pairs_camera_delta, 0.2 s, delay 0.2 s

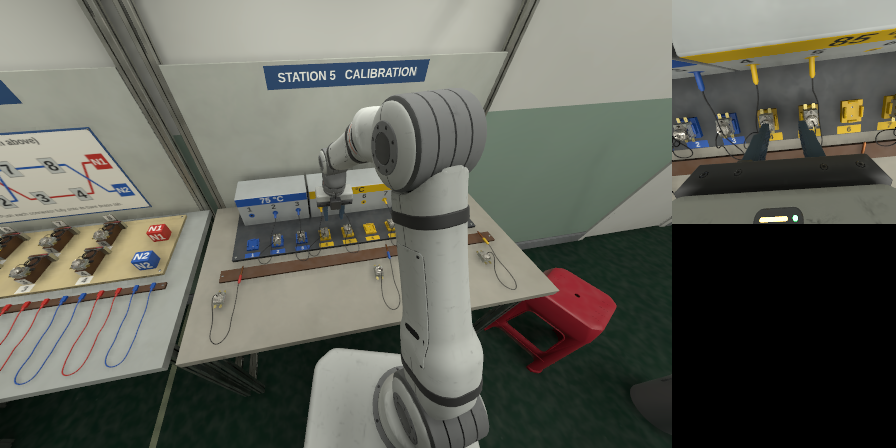R -8 -28 771, -1 64 77, 99 -11 11, 40. Base. Head 5 46. Camera 637, 0 -69 -72

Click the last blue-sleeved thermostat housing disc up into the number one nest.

position x=+67 y=+55 z=-52 rotation rx=-1.9 ry=+2.3 rz=+1.7 | base forward=+0 left=+0 turn_left=+0.0
